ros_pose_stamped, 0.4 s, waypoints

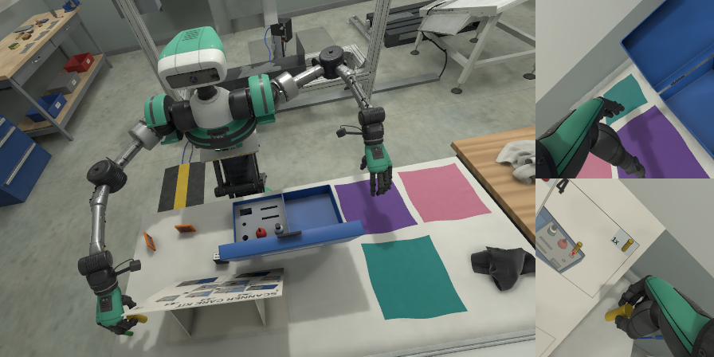R 699 -317 983, 0 -1 -100, 100 2 0, 16, tips 15 31 124, 21 61 125, 4 62 125, -12 56 122, -28 58 110. L 401 519 1047, 0 0 -100, -100 0 0, 96, tips 15 12 123, 21 -106 124, 4 -106 125, -13 -107 122, -28 -104 102. Base. Camera 894 201 1781, -62 -4 -78, 12 98 -14
right_pose: {position: {x: 0.6985, y: -0.3168, z: 0.9832}, orientation: {x: 0.699, y: 0.715, z: -0.004, w: 0.004}}
right_gripper: {position: 0.0155}
right_thumb: {thumb_x: 0.0152, thumb_y: 0.0309, thumb_z: 0.1240}
right_index: {index_x: 0.0214, index_y: 0.0608, index_z: 0.1248}
right_middle: {middle_x: 0.0035, middle_y: 0.0621, middle_z: 0.1250}
right_ring: {ring_x: -0.0124, ring_y: 0.0560, ring_z: 0.1220}
right_little: {little_x: -0.0280, little_y: 0.0585, little_z: 0.1096}
left_pose: {position: {x: 0.4011, y: 0.5186, z: 1.0471}, orientation: {x: -0.708, y: 0.707, z: -0.001, w: 0.002}}
left_gripper: {position: 0.0960}
left_thumb: {thumb_x: 0.0151, thumb_y: 0.0120, thumb_z: 0.1231}
left_index: {index_x: 0.0211, index_y: -0.1057, index_z: 0.1242}
left_middle: {middle_x: 0.0040, middle_y: -0.1062, middle_z: 0.1253}
left_ring: {ring_x: -0.0125, ring_y: -0.1069, ring_z: 0.1215}
left_little: {little_x: -0.0281, little_y: -0.1044, little_z: 0.1022}
base: {forward: 0.0000, left: 0.0000, turn_left: 0.000}

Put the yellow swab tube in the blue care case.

right_pose: {position: {x: 0.6220, y: -0.3105, z: 1.0043}, orientation: {x: 0.699, y: 0.715, z: -0.004, w: 0.002}}
right_gripper: {position: 0.0015}
right_thumb: {thumb_x: 0.0152, thumb_y: 0.0400, thumb_z: 0.1219}
right_index: {index_x: 0.0204, index_y: 0.0558, index_z: 0.1238}
right_middle: {middle_x: 0.0045, middle_y: 0.0581, middle_z: 0.1240}
right_little: {little_x: -0.0279, little_y: 0.0592, little_z: 0.1096}
left_pose: {position: {x: 0.4008, y: 0.5184, z: 1.0474}, orientation: {x: -0.707, y: 0.707, z: 0.000, w: 0.000}}
base: {forward: -0.0001, left: -0.0001, turn_left: 0.000}
